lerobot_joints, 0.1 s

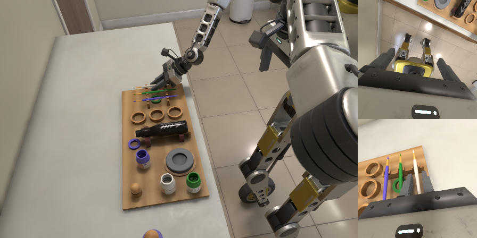R joints 26 77 -79 100 -34 -33 -56, 428 -442 40, 81 -11 -58, -14 -99 -1, 24. L joints 105 17 -71 130 -64 98 -63, 214 28 371, 0 0 -100, 0 -100 0, 110. Torso joints 457. Base. Camera 535 413 763, -16 -66 -74, -96 29 -5
{"right_j1.pos": 26.0, "right_j2.pos": 77.4, "right_j3.pos": -78.6, "right_j4.pos": 99.7, "right_j5.pos": -34.0, "right_j6.pos": -32.7, "right_j7.pos": -55.9, "right_grip.pos": 21, "left_j1.pos": 105.1, "left_j2.pos": 16.6, "left_j3.pos": -71.2, "left_j4.pos": 129.7, "left_j5.pos": -63.9, "left_j6.pos": 97.7, "left_j7.pos": -62.7, "left_grip.pos": 100, "t1.pos": 456.6, "forward.pos": 0.0, "left.pos": 0.0, "turn_left.pos": 0.0}

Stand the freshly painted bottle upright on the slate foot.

{"right_j1.pos": 26.1, "right_j2.pos": 77.5, "right_j3.pos": -78.5, "right_j4.pos": 99.8, "right_j5.pos": -33.8, "right_j6.pos": -32.7, "right_j7.pos": -56.0, "right_grip.pos": 21, "left_j1.pos": 105.1, "left_j2.pos": 16.6, "left_j3.pos": -71.1, "left_j4.pos": 129.7, "left_j5.pos": -63.8, "left_j6.pos": 97.7, "left_j7.pos": -62.7, "left_grip.pos": 100, "t1.pos": 456.5, "forward.pos": 0.1, "left.pos": -0.1, "turn_left.pos": 0.0}
